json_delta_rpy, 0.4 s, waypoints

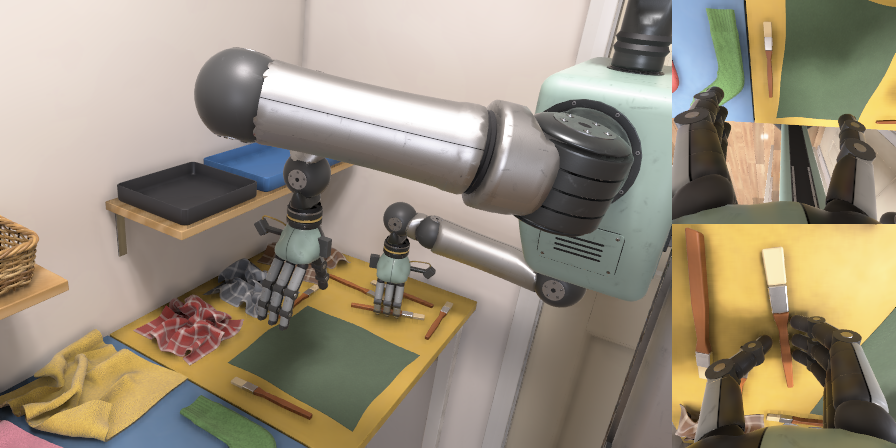R 457 -236 817, 0 -1 -100, -33 94 -1, 21, tips 0 -23 145, 23 16 146, 0 16 146, -23 16 146. L 465 137 1015, 0 0 -100, 0 -100 0, 126, tips 0 76 145, 23 -74 147, 0 -74 147, -23 -74 147. Base. Camera -24 854 1549, 47 -79 -41, -84 -54 8

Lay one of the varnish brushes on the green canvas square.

{"right": {"position": {"x": -0.7, "y": 1.0, "z": -3.7}, "rotation": {"roll": 0.4, "pitch": 0.2, "yaw": -0.4}, "grip": 0.00, "thumb": {"thumb_x": 0.0, "thumb_y": 5.6, "thumb_z": -0.1}, "index": {"index_x": 0.0, "index_y": -5.9, "index_z": 0.0}, "middle": {"middle_x": 0.0, "middle_y": -6.0, "middle_z": 0.0}, "ring": {"ring_x": 0.0, "ring_y": -6.0, "ring_z": 0.0}}, "left": {"position": {"x": -0.3, "y": 0.5, "z": -0.9}}, "base": {"forward": -0.3, "left": -0.2, "turn_left": 0.0}}
